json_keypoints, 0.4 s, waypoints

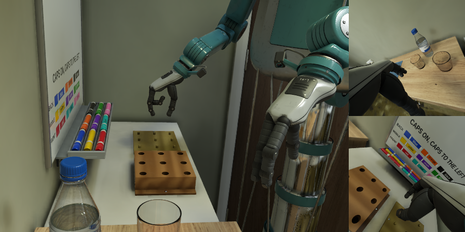R 292 -351 161, 1 0 -100, 88 -48 1, 22, tips 15 21 125, 15 73 125, 7 44 74. L 458 201 256, 0 0 -100, -98 -20 0, 96, tips 15 12 123, 21 -106 124, 4 -106 125. Base. Camera 871 463 466, -59 -75 -30, -80 60 6
{"right": {"points": [291.2, -351.1, 281.4, 273.7, -341.4, 161.2, 310.3, -361.5, 161.5], "thumb": [15.5, 21.2, 124.6], "index": [15.4, 72.5, 125.3], "middle": [6.6, 43.6, 73.9]}, "left": {"points": [458.0, 201.3, 375.5, 401.3, 189.8, 255.4, 515.0, 212.8, 255.6], "thumb": [15.1, 12.0, 123.1], "index": [21.2, -105.6, 124.3], "middle": [4.1, -106.2, 125.3]}, "base": [0.0, 0.0, 0.000]}

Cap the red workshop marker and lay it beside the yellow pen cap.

{"done": true}
